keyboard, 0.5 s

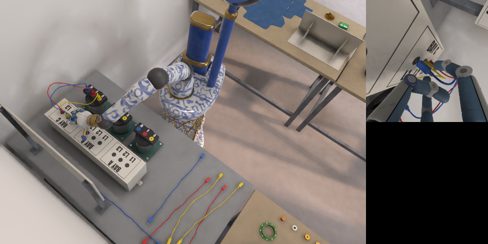R -461 1314 714, -77 55 33, -50 -83 24, 34, tips 0 29 102, 20 11 146, -20 11 146. Base. Camera 1488, 7 87 48, 100 -8 0

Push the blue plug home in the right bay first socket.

> r5 w1 k2 q1 l8 x1
